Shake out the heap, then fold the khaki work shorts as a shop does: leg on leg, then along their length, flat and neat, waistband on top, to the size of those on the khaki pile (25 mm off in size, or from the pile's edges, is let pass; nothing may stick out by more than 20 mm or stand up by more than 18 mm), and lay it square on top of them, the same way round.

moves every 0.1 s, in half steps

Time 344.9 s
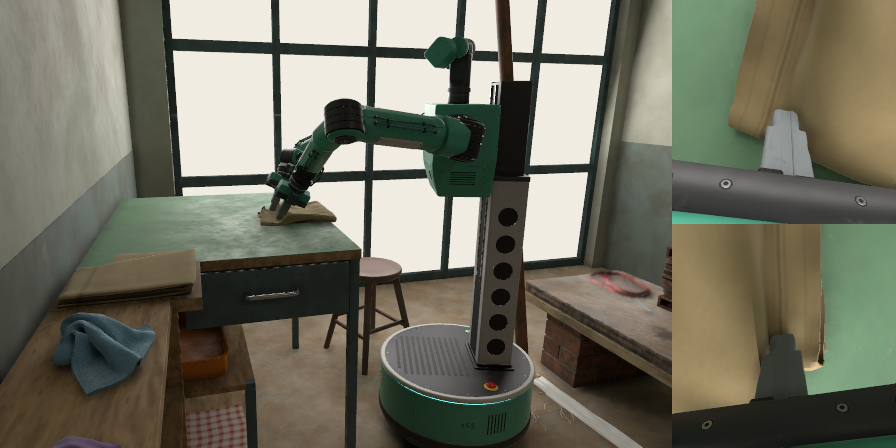C514 R442599698469584456414455475000e519531792 L452601664451584521586544524000e507514574

R529496520e514492525 L532498508
R527496520498500502500e512494525 L532498506e498500506
R527496520 L530496508500500502500
R527498520 L528494508
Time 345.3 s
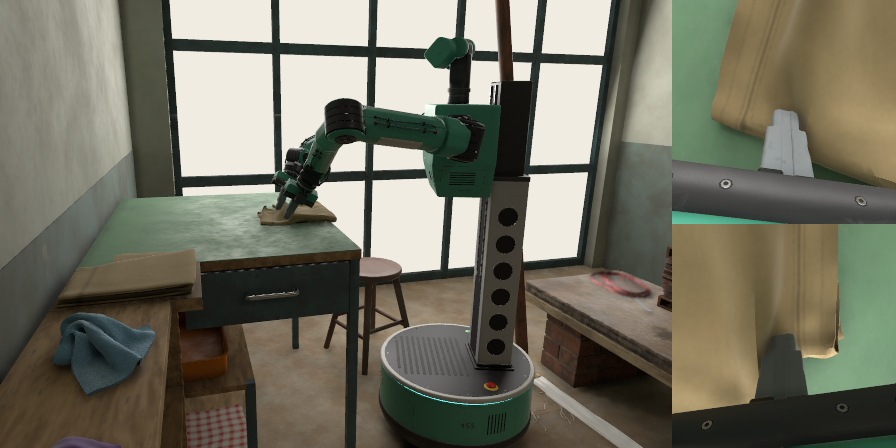C514 R447599702468583455415454475000e522529798 L457600666449583521585546525000e507513574

R527502520 L532502508
R527498520500500502500 L530498508498500502500
R527498520 L532498508
R529498522 L532498508
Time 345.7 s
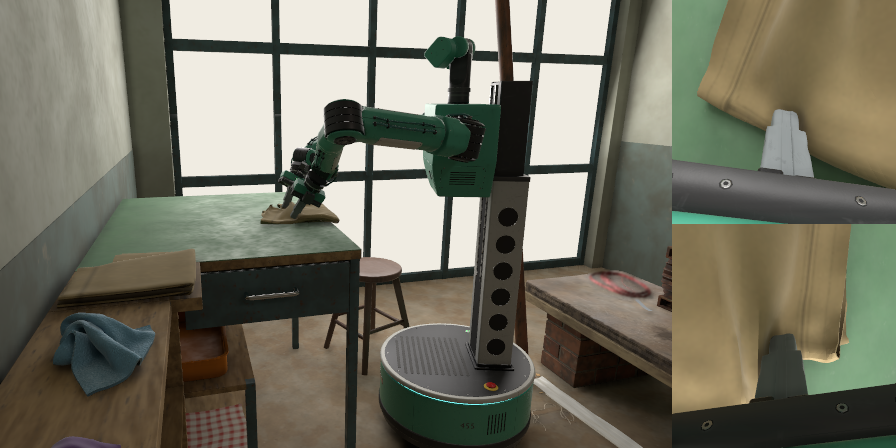C514 R453599707467583455415453476000e526529803 L464600668448583520585547524000e506514574

R527498522 L530498508500500502500
R527498520500500502500 L530498508e495500510
R529498518 L530498508
R529498518 L530498508500500502500
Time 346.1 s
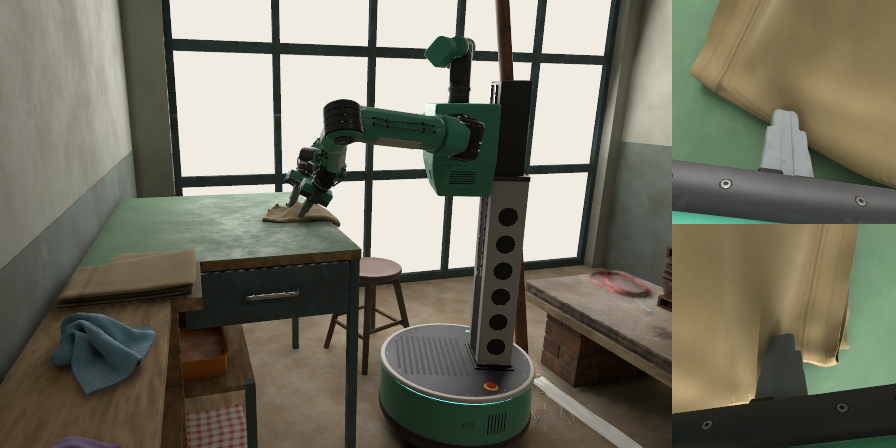C514 R458599711466583455416452476000e530529809 L470600669448583520585548524000e506514575

R529500518 L532500508
R529498518498498502500 L532500506
R531498518 L534498508500500502500
R535498518500500502500 L536498508
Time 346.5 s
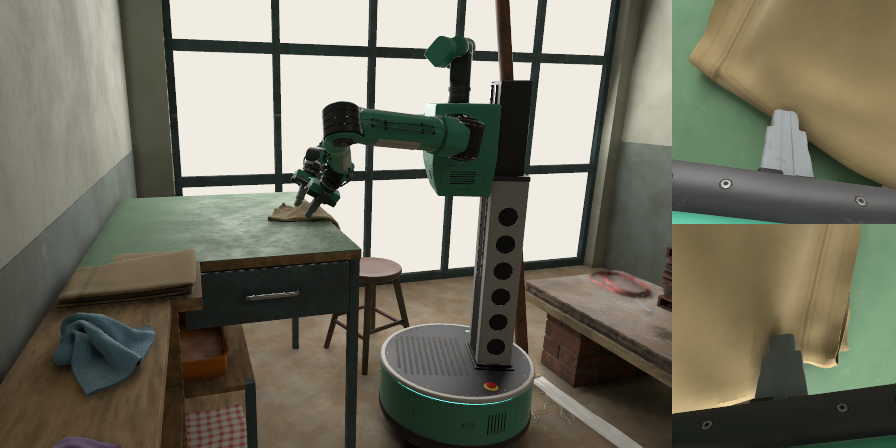C514 R463599715465582454416451475000e536529814 L475600671447582520584548524000e505515576

R535498518e521494523 L537500510e493498516
R537498518e523494522 L537500510500500502500e493500518
R535498518500500502500e524496524 L538498508
R535498518 L538498508
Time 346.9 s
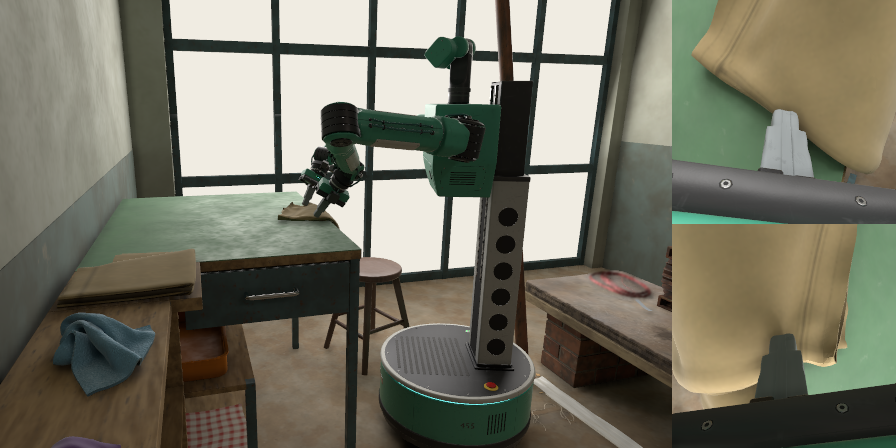C514 R471599720464582455417450476000e541528819 L484600673446581520583550524000e504516579

R533498516 L534498508498500502500
R527498514498500500500 L530500508
R523498510498500502500 L526498506500500502500
R518498507 L520498503
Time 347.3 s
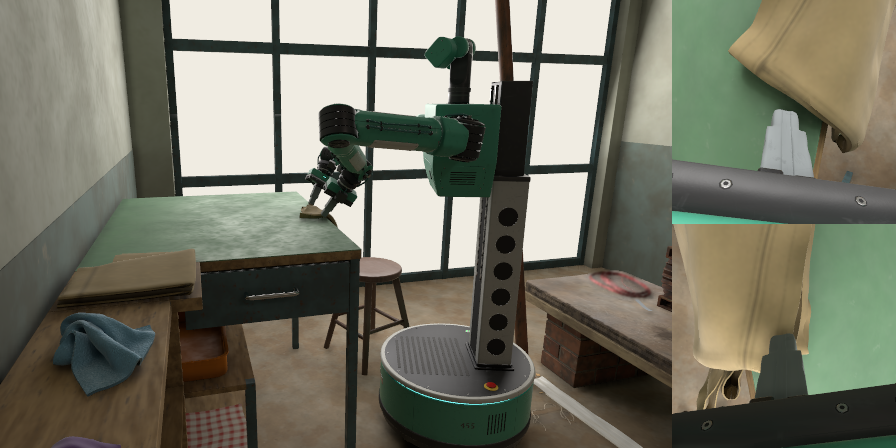C514 R477599723463581454417449476000e547528823 L490600675445581519583551524000e502517582

R512498503 L512498501
L506498500
hold
hold
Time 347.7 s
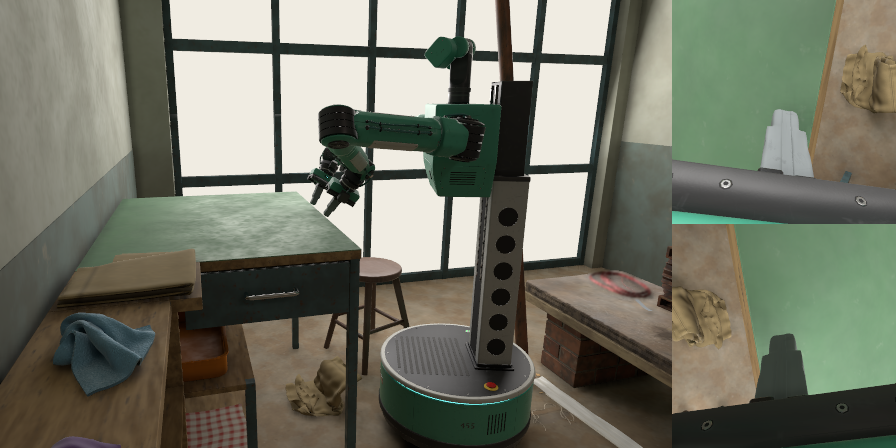C514 R478599724463581454417449476000e548529824 L491600676445581520583551524000e502518583

hold
hold
hold
hold
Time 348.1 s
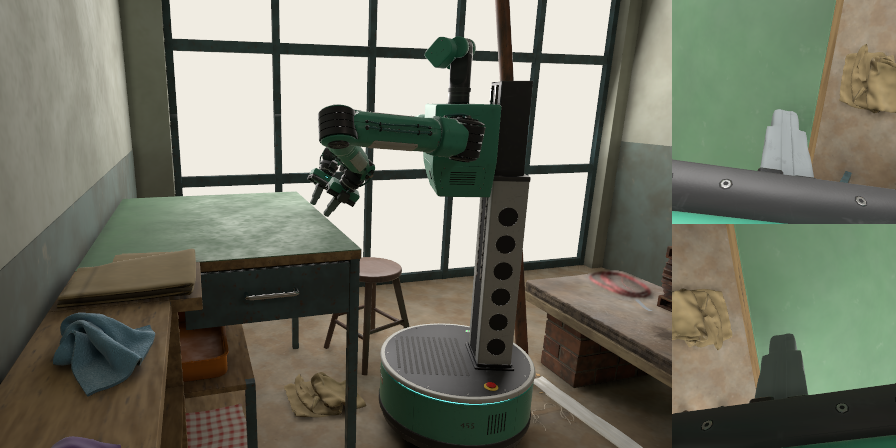C514 R478599724463581454417449476000e548529824 L491600676445581520583551524000e502518583

R502498500
hold
hold
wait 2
R502498498
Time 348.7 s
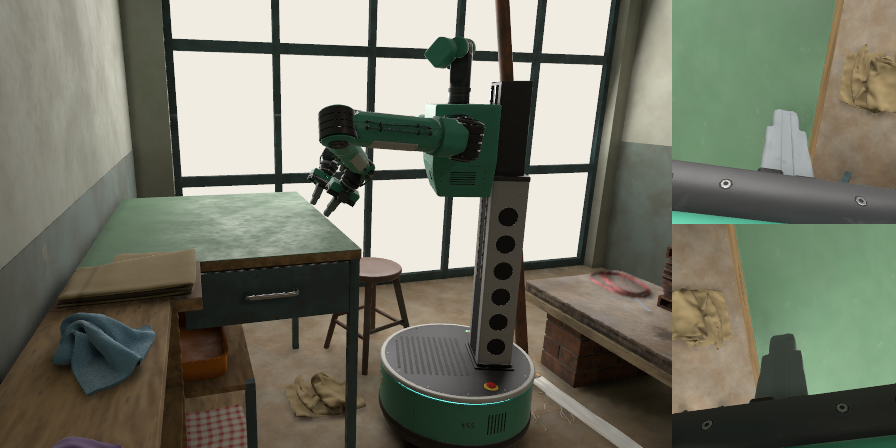C514 R478599724463581454417449476000e548529824 L491600676445581520583551524000e502518583

B498503496
B493510487
B486520475
L504498494500500502500 B480531463
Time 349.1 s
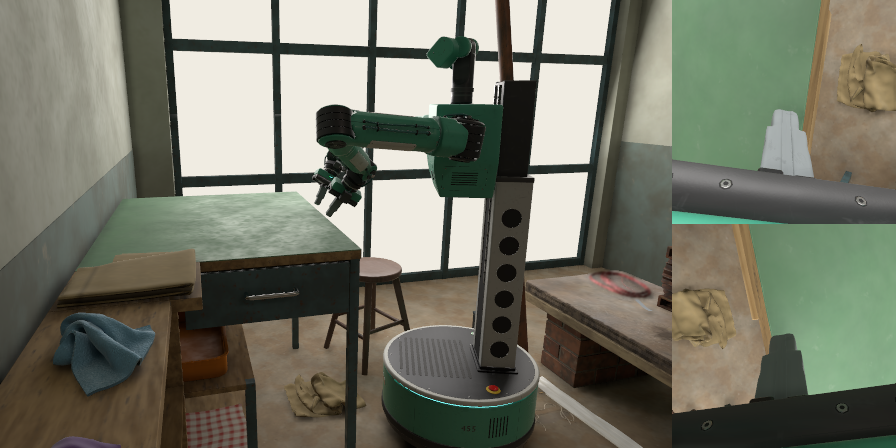C514 R484599725461581456416449481000e556529822 L495600676446581522584551519000e501518583

B474540452
B470547443
L502498498 B467551436
B466555432
